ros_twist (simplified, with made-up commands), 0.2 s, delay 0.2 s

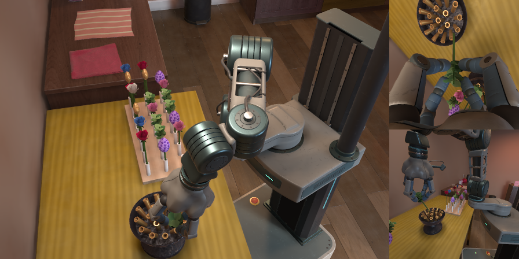R 539 157 1087, 16 -19 -97, 22 96 -15, 30, tips 0 -22 157, 24 0 156, 0 27 157, -26 0 157. Base. Camera 771 571 1847, -39 -58 -71, -83 56 0

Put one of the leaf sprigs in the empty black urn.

twist: {linear: {x: 0.033, y: 0.000, z: -0.072}, angular: {x: -0.05, y: 0.05, z: 0.19}}
gripper: {position: 0.015}
thumb: {thumb_x: 0.000, thumb_y: 0.000, thumb_z: 0.000}
index: {index_x: 0.000, index_y: 0.000, index_z: 0.000}
middle: {middle_x: 0.000, middle_y: 0.000, middle_z: 0.000}
ring: {ring_x: 0.000, ring_y: 0.000, ring_z: 0.000}
cmd_vel: {linear: {x: 0.000, y: 0.000}, angular: {z: 0.00}}
